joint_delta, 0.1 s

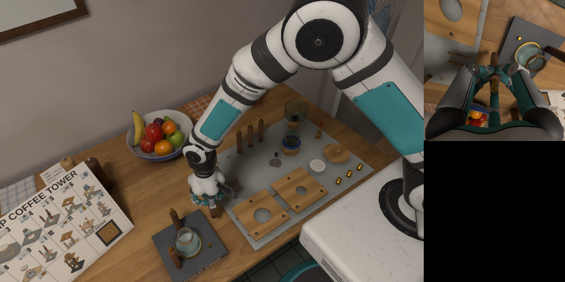R joints -37 37 113 -1 30 -17, 447 290 172, 1 0 -100, 58 81 0, 16, tips 0 -15 146, 14 -5 147, 10 13 146, -10 14 147, -15 -5 146. Torso joints 778. Base. Camera -6 464 949, 62 -29 -73, -51 -85 -10

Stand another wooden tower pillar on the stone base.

R439490514507497554485t500515491i478508485m486481486r514480485l521508486 B500500500
